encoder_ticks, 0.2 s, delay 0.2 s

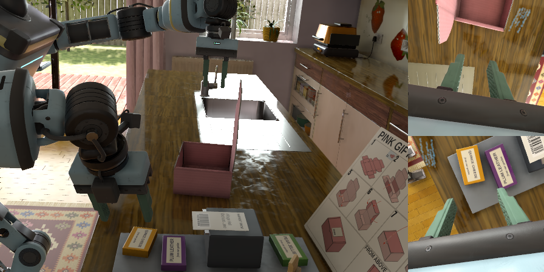R joints 134 87 -100 98 111 -78 -72, 467 -479 905, 18 38 -91, 98 -18 12, 64. L joints 133 9 -82 48 100 -99 -55, 643 68 1016, -2 -17 -98, -99 12 0, 36. Torso joints 342. Base. Camera 542 -1144 1270, 6 95 -32, 100 -5 7
3577,3040,910,3157,3313,1159,1228,64,3559,2146,1115,2593,3190,922,1422,36,342,0,0,2048

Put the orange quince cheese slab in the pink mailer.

3506,3016,882,3198,3287,1278,1264,61,3559,2147,1115,2595,3190,922,1424,36,342,0,0,2048
